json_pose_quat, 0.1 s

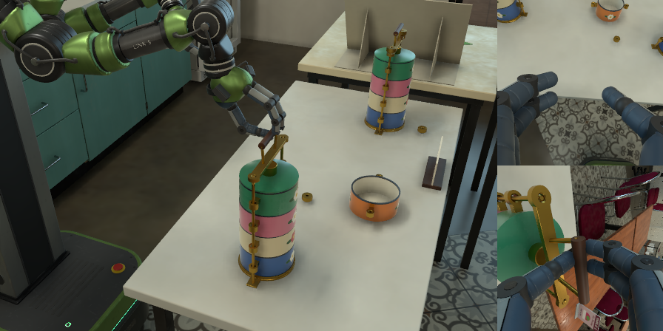R 791 -86 326, 77 -3 -64, 64 1 77, 8, tips 0 -13 144, 12 12 145, -12 12 145. L 461 301 295, 74 0 -67, 0 -100 0, 46, tips 0 32 145, 12 -31 146, -12 -31 146. Base. Camera 1108 -940 842, -33 77 -55, 92 39 0
{"right": {"position": [0.791, -0.086, 0.326], "rotation": [0.310, 0.641, 0.640, 0.288], "gripper": 0.008, "thumb": [0.000, -0.013, 0.144], "index": [0.012, 0.012, 0.145], "middle": [-0.012, 0.012, 0.145]}, "left": {"position": [0.461, 0.301, 0.295], "rotation": [0.001, 0.914, -0.001, 0.405], "gripper": 0.046, "thumb": [0.000, 0.032, 0.145], "index": [0.012, -0.031, 0.146], "middle": [-0.012, -0.031, 0.146]}, "base": [0.000, 0.000, 0.000]}

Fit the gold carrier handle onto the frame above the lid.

{"right": {"position": [0.790, -0.086, 0.316], "rotation": [0.310, 0.641, 0.641, 0.287], "gripper": 0.000, "thumb": [0.000, 0.005, 0.135], "index": [0.012, -0.002, 0.139], "middle": [-0.012, -0.001, 0.140]}}
